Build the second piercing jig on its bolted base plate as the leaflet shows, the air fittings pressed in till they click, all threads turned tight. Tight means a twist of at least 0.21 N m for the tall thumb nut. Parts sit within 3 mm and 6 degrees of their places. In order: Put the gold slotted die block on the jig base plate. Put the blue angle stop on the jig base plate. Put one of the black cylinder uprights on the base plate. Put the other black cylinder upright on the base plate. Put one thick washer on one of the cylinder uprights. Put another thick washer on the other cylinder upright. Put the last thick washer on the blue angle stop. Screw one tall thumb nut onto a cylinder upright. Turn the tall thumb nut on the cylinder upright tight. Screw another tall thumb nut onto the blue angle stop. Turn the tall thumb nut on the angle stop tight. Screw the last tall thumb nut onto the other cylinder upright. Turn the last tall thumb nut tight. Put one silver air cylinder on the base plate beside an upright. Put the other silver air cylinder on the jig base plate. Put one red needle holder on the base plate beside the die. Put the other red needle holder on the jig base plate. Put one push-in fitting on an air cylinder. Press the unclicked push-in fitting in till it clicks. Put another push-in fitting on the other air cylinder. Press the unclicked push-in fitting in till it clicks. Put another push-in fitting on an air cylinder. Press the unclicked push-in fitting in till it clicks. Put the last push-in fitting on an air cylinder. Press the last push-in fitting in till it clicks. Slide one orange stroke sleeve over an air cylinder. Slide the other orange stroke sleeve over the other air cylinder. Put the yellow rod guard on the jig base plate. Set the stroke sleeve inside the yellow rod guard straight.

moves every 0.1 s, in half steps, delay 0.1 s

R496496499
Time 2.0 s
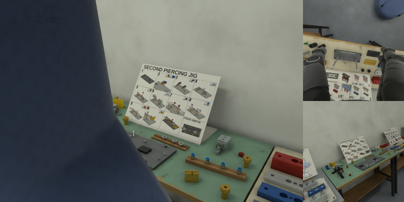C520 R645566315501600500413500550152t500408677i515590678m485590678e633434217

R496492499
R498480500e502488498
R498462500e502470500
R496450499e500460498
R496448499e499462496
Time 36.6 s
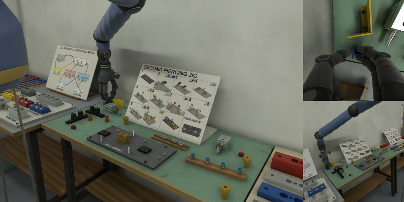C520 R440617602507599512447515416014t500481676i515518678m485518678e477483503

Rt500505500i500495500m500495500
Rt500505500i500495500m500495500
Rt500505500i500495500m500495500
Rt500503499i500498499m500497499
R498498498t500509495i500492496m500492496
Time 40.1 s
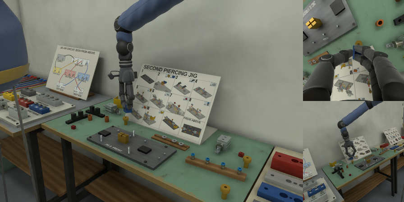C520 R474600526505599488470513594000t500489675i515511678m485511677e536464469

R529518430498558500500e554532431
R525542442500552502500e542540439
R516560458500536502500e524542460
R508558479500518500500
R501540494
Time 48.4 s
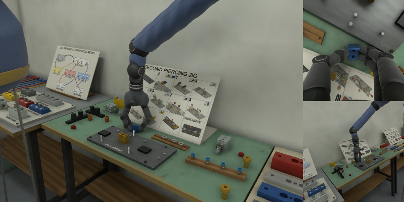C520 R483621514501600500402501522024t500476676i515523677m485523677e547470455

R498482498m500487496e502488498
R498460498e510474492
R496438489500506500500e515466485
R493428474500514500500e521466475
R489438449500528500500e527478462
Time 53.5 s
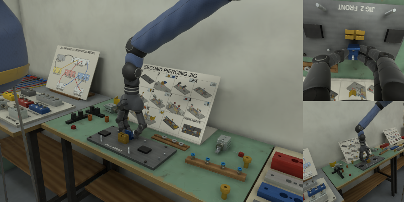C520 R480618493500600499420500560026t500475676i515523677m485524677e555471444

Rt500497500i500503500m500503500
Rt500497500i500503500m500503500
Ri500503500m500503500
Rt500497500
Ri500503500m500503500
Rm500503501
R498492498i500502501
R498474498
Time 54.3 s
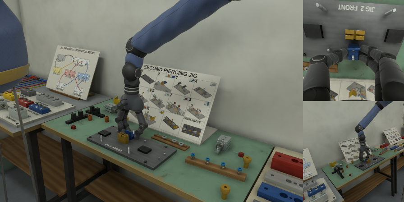C520 R480618493500600499420500560035t500471676i515528677m485528677e555471444

R493452503m500500501
R478438510t500499501
R459440525502502500500e487472526
R429466544504502503500e470486551
R407488560505500505500e455506567
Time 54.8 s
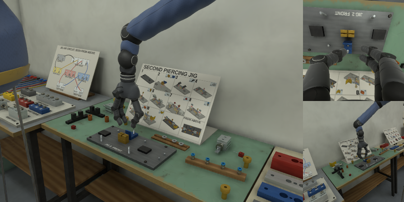C520 R473605497499600501420499560037t500469676i515529678m485529678e554465446

R400498565505500507500m500501500e446518569
R400500565505502507500
R402498565505502507500
R401498561507502507500e442522558
R401498561507502505500e440518558
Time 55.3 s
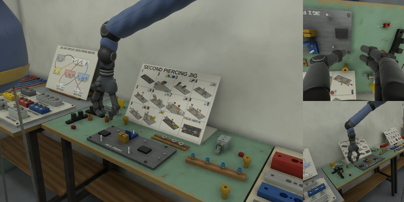C520 R446605516493600504421492561037t500469676i515529678m485530678e539469466

R400498565507502505500e439520556
R400498565507502507500e437520551
R403498561507500507500e438518547
R412496555507500505500e444518540
R428502546505502505500e454520530
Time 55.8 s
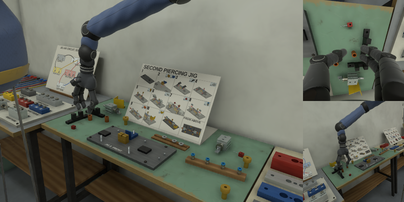C520 R419605534487599510423484561037t500469676i515529678m485530678e520473482

R449512531506502503500
R470516517504500503500
R487510506
R498502502502500500500
R498498498
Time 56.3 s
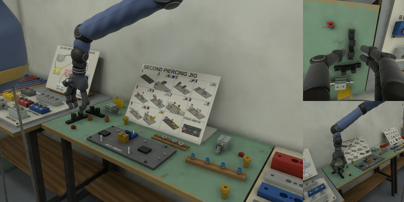C520 R409609540485598512424481562037t500469676i515529678m485530678e511478488

hold
hold
hold
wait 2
R497520495t500501500i500499500m500498500
R493542493500502500500t500503500i500498500
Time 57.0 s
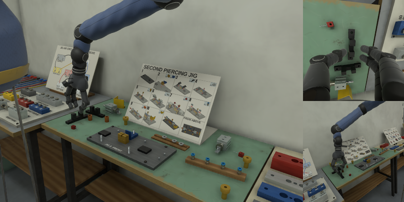C520 R409609540485598512424481561037t500469676i515529678m485530678e511478488

R493544495t500510497i500492498m500492498
R496534497502500500500t500503499i500498499m500497499e496522497
R498520498t500509497i500493498m500492498
Rt500496502i500502501m500502501
R498496500
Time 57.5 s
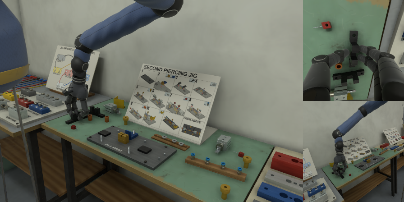C520 R409619539485598513424480562022t500478674i515523676m485522677e509485487

hold
Ri500502501
hold
Rt500505500i500496500m500496500
Ri500495500
Rt500505500i500495500m500496500
Rt500505500i500495500m500496500
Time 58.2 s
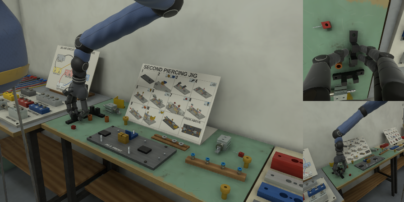C520 R409619539485598513424480562025t500476677i515523678m485523678e510485487

Rt500505500i500495500m500496500
Rt500505500i500495500m500496500
Rt500500499i500499500m500496500
Rt500504498i500497499m500498499
Rt500511496i500492497m500493498
Rt500518493i500487495m500488495
Rt500520492i500485494m500486495
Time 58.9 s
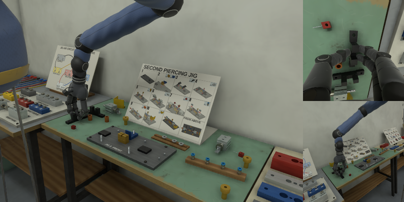C520 R409619539485598513424480562014t500482676i515518678m485518678e509485487

Ri500485494
Rt500518492
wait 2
R496476499
R498452498
R508432489e523458494
R523426474e537452485
R548442452e562466463
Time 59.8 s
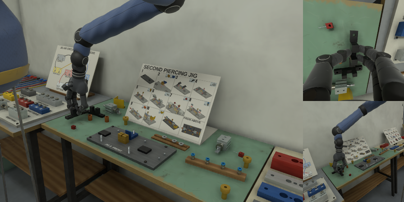C520 R410610538485598513424480562013t500483676i515518678m485518678e512479487

R570468430498498500500e580480444
R582486420e588486431
R584494418500498500500e583488426
R583498416500496500500e582490420
R579496417e579490415
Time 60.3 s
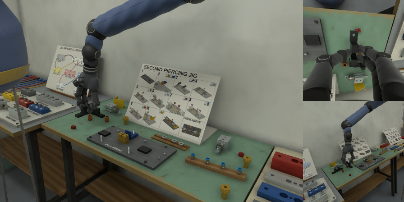C520 R429602520485598513423480561013t500483676i515518678m485518678e533472471

R581496417498498500500e574494410
R580496421e571496405
R573498426498498500500e564494408
R560502438e549496422
R538516460e528506450
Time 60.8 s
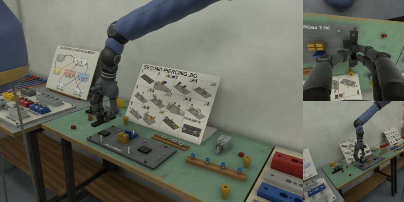C520 R452602498484598513422480559012t500483676i515518678m485518678e553470447

R515528483e510516478
R503518494e504510491
R498504498
hold
hold
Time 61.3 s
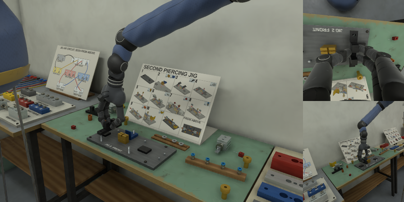C520 R457608493484598512422480559012t500483676i515518678m485518678e557472440

hold
hold
Ri500485494m500486494
hold
hold
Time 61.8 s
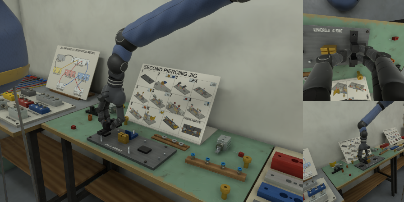C520 R457607493485598512422480559012t500483676i515518678m485518678e557472440

R498496500500498498500
R496500499499498494500
R496502499497500493500
R496500501
R496498499
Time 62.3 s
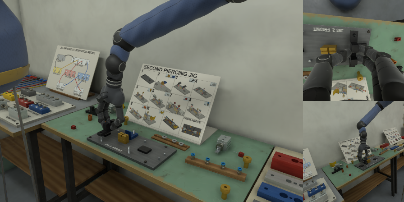C520 R457609493488599511421484559012t500483676i515518678m485518677e555473443

R498498498
R498498498
R498500498
R498502500
R496504499
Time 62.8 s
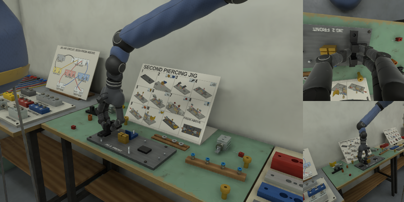C520 R457610493488599511421484559012t500483676i515517678m485518677e555473444

R496506499
R498506498
R498504498
R498500500
R498498500
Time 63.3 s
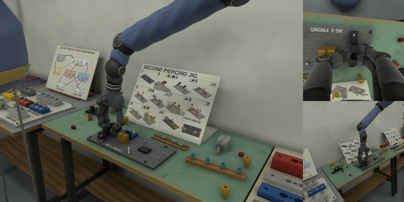C520 R457612493488599510421484559012t500483676i515517678m485518677e554475444

R498498500
R498498500
R498498500
R498498500
R498500500
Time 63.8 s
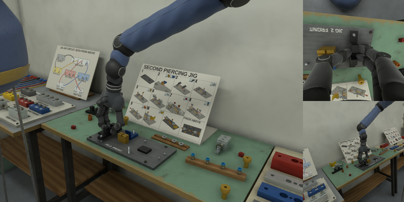C520 R457613493488599511421484559012t500483676i515517678m485518677e554476444

R498502500
R498496500
hold
hold
hold
hold
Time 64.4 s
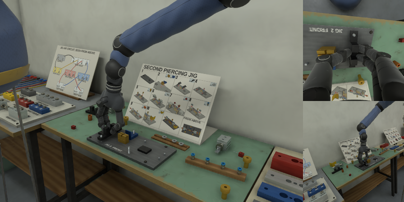C520 R457613493488599511421484559012t500483676i515517678m485518677e554476444

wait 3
R498496500498502500500
hold
R498498500
R498502500
R500506500
R500508500
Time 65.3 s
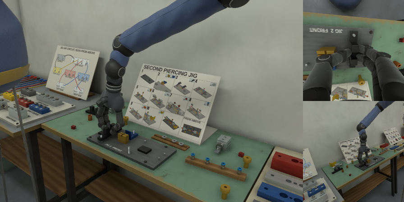C520 R457614493488599510421484560012t500483676i515517678m485518677e554476444

R498508500
R498502500
hold
hold
R498494498
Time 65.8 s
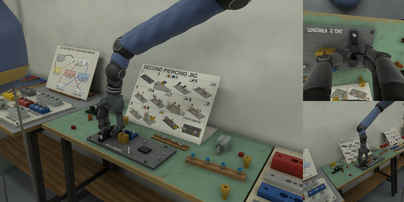C520 R457616493488599510421484560012t500483676i515517677m485518677e553477444

hold
R498496500
hold
R498494498
hold
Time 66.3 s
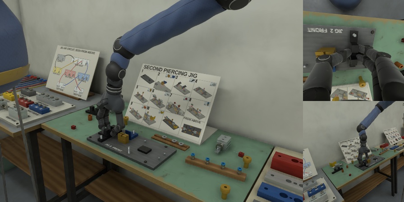C520 R457616493488599510421484560012t500483676i515517677m485518677e554477444

hold
hold
R496498499t500516493i500487495m500487495
Rt500507497i500494498m500494498
R498500500t500499500i500501500m500501500
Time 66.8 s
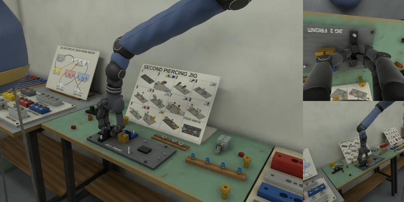C520 R457616493488599510421484560013t500482676i515517677m485518677e554477444

Rt500499500i500502500m500502500
Rt500497500i500503500m500503500
Rt500496500i500503500m500503500
Ri500503500m500503500
Rt500496500
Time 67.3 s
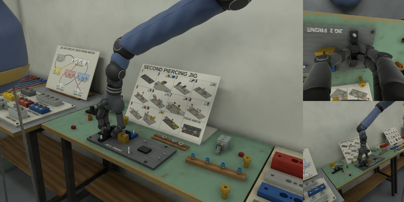C520 R457616493488599510421484560021t500478676i515521678m485522677e554478444

Ri500502500
Rt500497500
hold
R498482498
R498462498
R498464498
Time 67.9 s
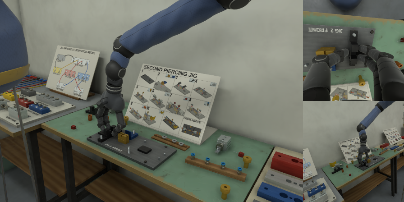C520 R457613493488599510421484560026t500475676i515523678m485523678e554477444

hold
hold
R496498501m500501500
hold
hold
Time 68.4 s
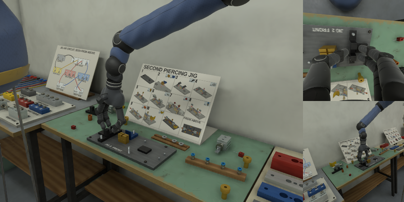C520 R457610493488599510421484560027t500474676i515523678m485524678e555475444

R498496500
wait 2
R489466514498500500500t500498500i500503500m500503500
R482438533498500498500t500489500i500512500m500511500e486460532
R467454565497498495500t500481500i500519500m500519500e459466568
R452484595495498493500t500479500i500521500m500521500e436488594
